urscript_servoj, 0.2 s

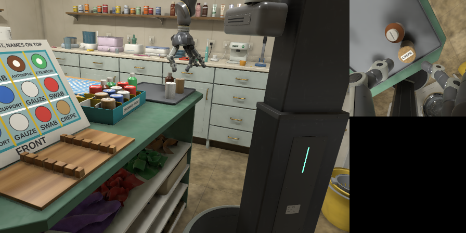R joints -24 46 1 104 -10 34 87, 548 225 937, 0 0 -100, 34 -94 0, 55, tips 0 -40 176, 30 122 160, 0 38 178, -30 124 157. Torso joints 911. Base. Camera -705 506 1109, 93 -19 -33, -19 -98 5
servoj([-0.4166, 0.8091, 0.0174, 1.8121, -0.1747, 0.6013, 1.5163])
rq_move(163)
set_thumb([0.000, -0.040, 0.176])
set_index([0.030, 0.122, 0.160])
set_middle([0.000, 0.038, 0.178])
set_ring([-0.030, 0.124, 0.157])
set_torso([0.911])
set_base([0.000, 0.000, 0.0000])

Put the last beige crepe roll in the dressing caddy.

servoj([-0.4210, 0.8353, 0.0148, 1.8017, -0.1689, 0.5824, 1.5233])
set_index([0.030, 0.125, 0.156])
set_ring([-0.030, 0.125, 0.158])
set_base([0.000, 0.000, 0.0001])
